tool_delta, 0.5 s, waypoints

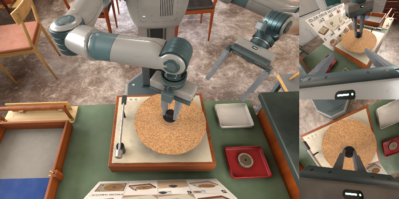R 52 571 361, 0 100 0, 87 0 -50, 30. L 245 520 433, -61 57 -55, -67 0 74, 128. Base. Camera 1514, -3 80 60, 100 4 0

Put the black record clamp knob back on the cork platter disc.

R500499512500500500470 L500500500 B500500500
